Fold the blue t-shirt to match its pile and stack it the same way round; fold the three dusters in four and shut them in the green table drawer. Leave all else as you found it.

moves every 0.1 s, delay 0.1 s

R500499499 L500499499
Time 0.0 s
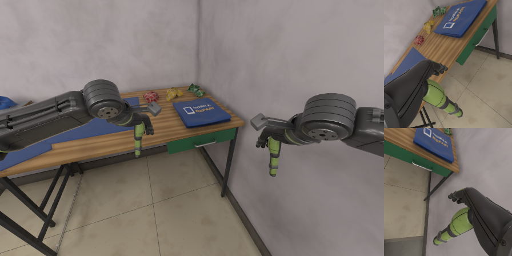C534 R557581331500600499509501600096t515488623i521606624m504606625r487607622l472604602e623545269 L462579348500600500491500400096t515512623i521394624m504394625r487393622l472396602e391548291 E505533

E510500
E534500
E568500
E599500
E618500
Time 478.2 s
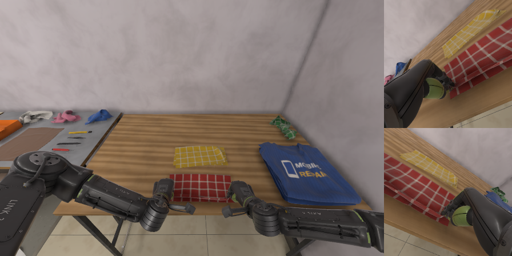C537 R542652332486596526500474597000t511549622i522548625m502555629r488547622l472549609e618585274 L480651334500597526500526403000t513455623i522450626m503452626r488453622l472451609e413573301 E500536

hold
R499499499 L499499499
Rt509529483i497481490m503484491r499503500l499502500 Lt507468481i497520490m502510493r500498500l499498500
Rt506508495i499497498m502497495r499508500l498508501 Lt504489494i499505497m501496498r499489501l499493501
R500499498t504482502i500515501m499511498r500517501l499519501 L499499498t502515501i500486500m501486500r499477502l499481501
R500499497t504472503i500520501m497514498r500518500l501520500 L499499497t502523502i500485500m500480500r500483500l500479500
R500498496t505468504i499520500m498514497r501512500l501512499 L500498496t502527502i499479499m501482499l501486499
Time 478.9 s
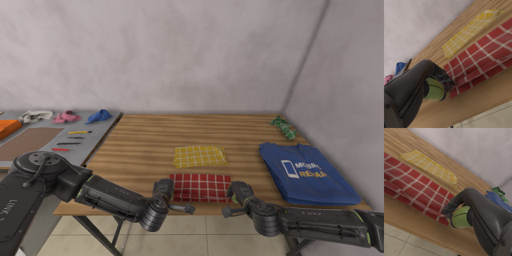C537 R542652332486596526500474597001t512543622i522555625m505562627r487559622l471562610e618585274 L480651334500597526500526403002t514460623i522443625m503442626r487437623l471438611e412573301 E500536

R499498496t502483501i499513499m499507498r500510499l501508499 L500498496t500514500i499487499r501494498l501493499
R499498496t500496500i499505500m499501499 L500498496t500504500i499494500m501496500l501496499
R499498496i500501500m500499500l501503500 L499498496t500499500i500500501r500496500
R500498497t499502500 L499498497
R500498497 L500499497m500501500
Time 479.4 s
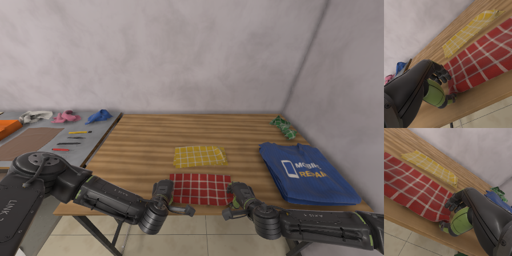C537 R542652330486596526500474597036t515521624i521572625m504572625r487572621l472574609e619585273 L480650332500597526500526403035t515478624i521428625m504428625r488428622l472426609e412573301 E500536

R500498497 L500499497
L500498498
R499497499 L500496499
R499495499 L500495499
R499492499 L499493499
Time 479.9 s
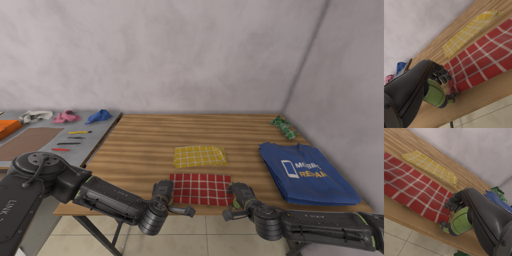C537 R542651329486596526500474597035t515522624i521571625m504572625r487572621l473574609e619585273 L480649332500597526500526403034t515478624i521429626m504429625r487428622l472426609e412573301 E500536

R500491499 L499491500
R499488499 L499488500
R499484500 L500484499
R499481499 L500482499e497488501
R500481499e503489502 L499481499e498486501
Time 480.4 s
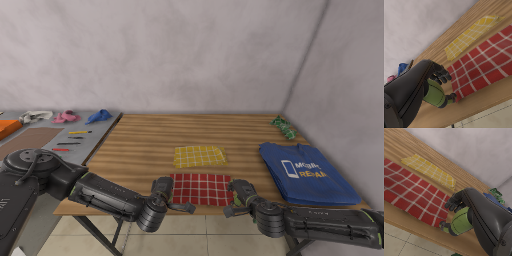C537 R542645330486596526500474597035t515522624i521571625m504572625r487572621l473574609e620583272 L480643332500597525500525403034t515478624i521429626m504429625r487428622l472426609e411570301 E500536

R500485499 L500484499
hold
R499497499
R499499499
hold
R501494501 L498495499501500500500
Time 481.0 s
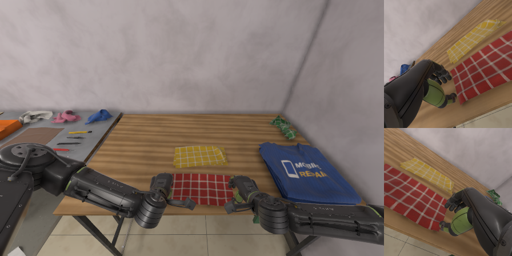C537 R542640330486596526500474597035t515522624i521571625m504572625r487572621l473574609e621579273 L480639332500597526500526403034t515478624i521429626m504429625r487428622l472426609e410566301 E500536

R504484504501500499500 L497488499502500500500
R508473509502500498500 L495478500503500500500
R513463514502501498500 L493470500504500500500e489482496
R517461517503501498500 L490468499504500500500e487480494
R519466518503501497500 L489470499505500500500e486483493
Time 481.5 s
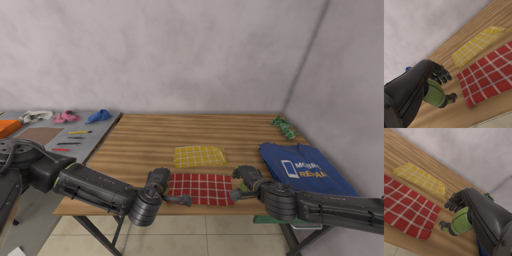C537 R546628335488595528500472596035t515522624i521571625m504572625r487572621l473574609e623574272 L478629332500595530500530405034t515478624i521429626m504429625r487428622l472426609e407562300 E500536

R521476520502501497500 L488473499504500499500
R523484521502502498500 L487476499503501498500
R526489522501502498500 L485479499502501497500
R528491522501502498500 L483480499502501496500e477486480
R530492522501503498500 L482480499502501496500e475488477
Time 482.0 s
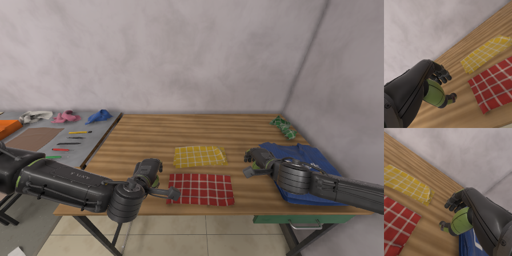C537 R559618347493595531501469595035t515522624i521571625m504572625r487572621l473574609e627567267 L471616332503593536500536407034t515478624i521429626m504429625r487428622l472426609e397554293 E500536

R531493523 L481481498502502497500e473492473
R534493524501502498500 L479481498502502497500e472494469
R536494524501503498500 L477483498502501496500e473497466
R538494525501503498500 L476485499502501496500e475499464
R540496526501503498500 L475487499502501497500e476502462
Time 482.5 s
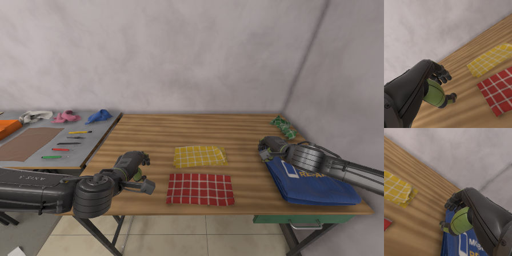C537 R578615360498595532504468595035t515522624i521571625m504572625r487572621l473574609e629563264 L460606332510592539500539408034t515478624i521429626m504429625r487428622l472426609e383550278 E500536

R542496527502502498500e500495502 L474489498502502497500e478505459
R544497527502502498500e499494504 L473491498502502497500e478506456
R541497524501502499500 L475493499502501497500
R532498519500502499500 L480496499501501497500
R521498512 L487498499
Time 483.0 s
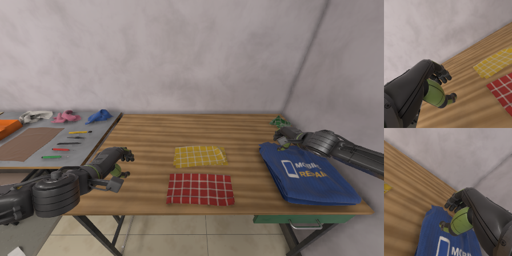C537 R600614375502594534507466594035t515522624i521571625m504572625r487572621l473574609e629561265 L447602332516590541500542409034t515478624i521429626m504429625r487428622l472426609e372552257 E500536

R509499504501501499500
R502499500
hold
hold
L499499499 B503499500
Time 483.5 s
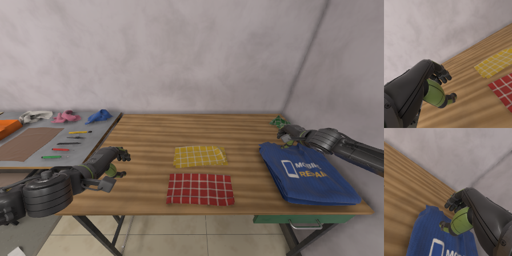C537 R604614377503594534508466594035t515522624i521571625m504572625r487572621l473574609e628561266 L445601332517589541500542409034t515478624i521429626m504429625r487428622l472426609e370554251 E500536

B511495500
B522489500
B534483500
B544478500
B551475499
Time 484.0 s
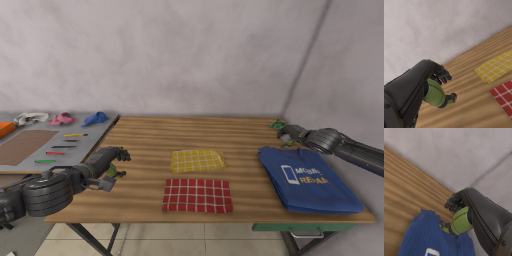C536 R604614377503594534508465593035t515522624i521571625m504572625r487572621l473574609e628561265 L445601333517589542500542409034t515478624i521429626m504429625r487428622l472426609e370554250 E500536

B558473499
B555473500
B549475500
B542478500
B534482500
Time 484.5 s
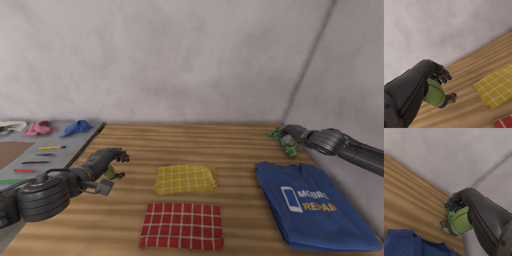C536 R604613376503594535508465593035t515522624i521571625m504572625r487572621l473574609e627561263 L444600331517589542500543410034t515478624i521429626m504429625r487428622l472426609e368554248 E500536

B525488500
B514494500
hold
hold
hold
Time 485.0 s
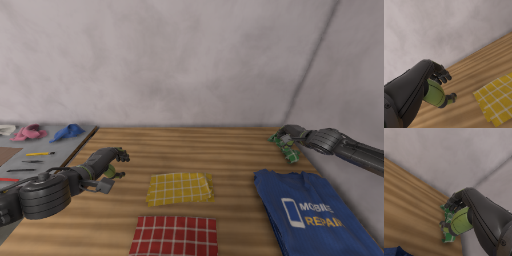C537 R604614376503594534508466594035t515522624i521571625m504572625r487572621l473574609e628561264 L444601331517589541500542409034t515478624i521429626m504429625r487428622l472426609e370554249 E500536

hold
hold
hold
hold
hold
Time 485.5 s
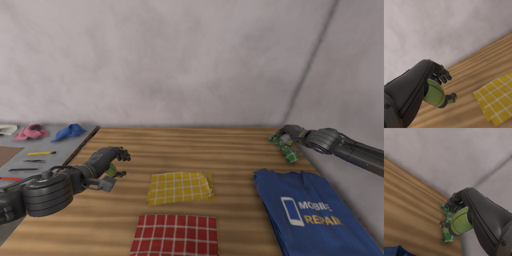C537 R604614377503594534508466594035t515522624i521571625m504572625r487572621l473574609e628561266 L444602332517590541500542409034t515478624i521429626m504429625r487428622l472426609e370553251 E500536

hold
hold
R508503501499500500500t500503500r500497500l500497500
R517508503497501500500t501513497i500495499m500497499
R527513504495502501500t500504499i500499500m500499500
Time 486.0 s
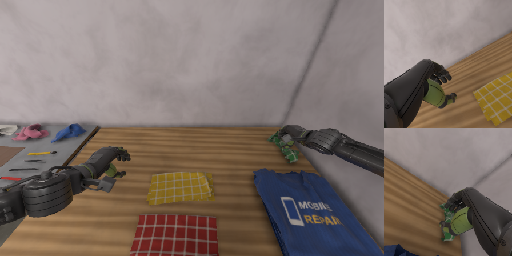C537 R607615377503594533508467594033t515524624i521571625m504571625r487571621l473572609e628561267 L444601332517589541500542409034t515478624i521429626m504429625r487428622l472426609e370554251 E500536

R532517504494502501500t501512497i500493499m500496499
R532519504494501501500t500499500i500500501m500500501
R529520504494501501500t501508498i500496499m500498499
R525520503494502500500t499492503i500502501m500500501
R520520503494502500500t499492502
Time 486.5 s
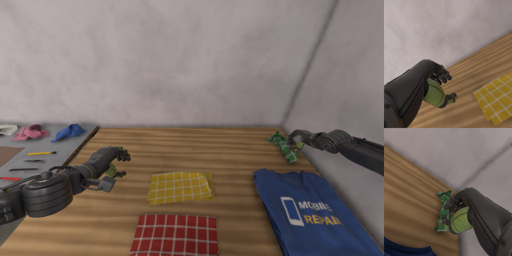C537 R622625380502598522511478597018t516534622i521566624m504568624r487569621l473571609e626562271 L444601332517589541500542409034t515478624i521429626m504429625r487428622l472426609e370554251 E500536

R517521503494501501500
R515522502495501501500
R513523501496500500500
R510523501496500500500
R507522501496500500500
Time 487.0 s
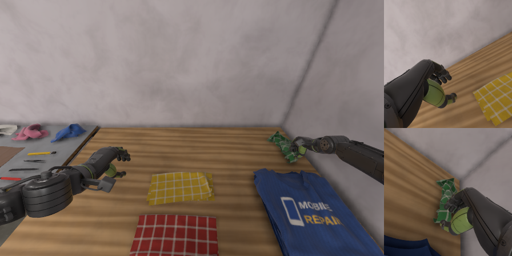C537 R631638380501599512513488598028t515525624i521568626m504569626r487569621l473571609e620568278 L444601332517589541500542409034t515478624i521429626m504429625r487428622l472426609e370554251 E500536

R504519501497500500500
R501516500
R500515499
R500514499
R500512499
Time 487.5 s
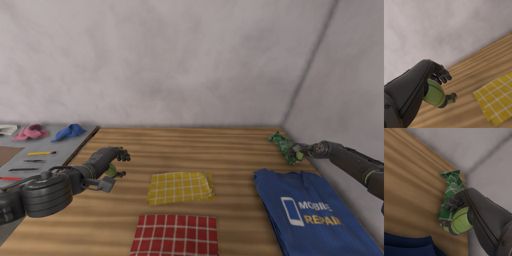C537 R632649381501600508513492599028t514525624i521568626m504569626r487569621l473571609e615575283 L444601332517589541500542409034t515478624i521429626m504429625r487428622l472426609e370554251 E500536

R499509499
R500504500
R499502499
hold
hold
